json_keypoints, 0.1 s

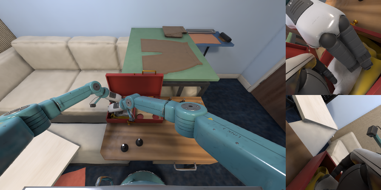R 506 176 747, 26 13 -96, 1 99 13, 14, tips 15 26 124, 15 68 125, 7 43 73. L 585 176 747, 31 6 -95, 1 100 7, 15, tips 15 -26 124, 15 -68 125, 6 -44 74. Base. Head 0 50. Camera 148 0 1351, 64 0 -77, 0 -100 0
{"right": {"points": [474.1, 161.0, 862.1, 505.5, 159.0, 745.0, 505.8, 193.0, 749.6], "thumb": [15.0, 26.2, 124.0], "index": [15.3, 67.7, 125.4], "middle": [6.6, 43.3, 72.8]}, "left": {"points": [547.6, 168.8, 861.2, 584.8, 193.3, 748.4, 584.3, 158.6, 746.1], "thumb": [15.2, -26.1, 124.4], "index": [15.4, -67.7, 125.3], "middle": [5.8, -43.9, 73.6]}, "base": [0.0, 0.0, 0.000], "head": [-0.001, 0.871]}

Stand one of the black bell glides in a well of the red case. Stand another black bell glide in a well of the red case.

{"right": {"points": [473.7, 160.0, 885.1, 505.2, 157.9, 768.0, 505.5, 192.3, 772.6], "thumb": [15.4, 25.8, 124.7], "index": [15.1, 67.9, 125.5], "middle": [6.6, 43.4, 73.8]}, "left": {"points": [547.1, 168.7, 884.7, 584.3, 193.3, 772.0, 583.9, 158.5, 769.6], "thumb": [15.3, -25.5, 124.4], "index": [15.2, -67.3, 125.3], "middle": [5.7, -44.0, 73.8]}, "base": [0.0, -0.1, 0.000]}
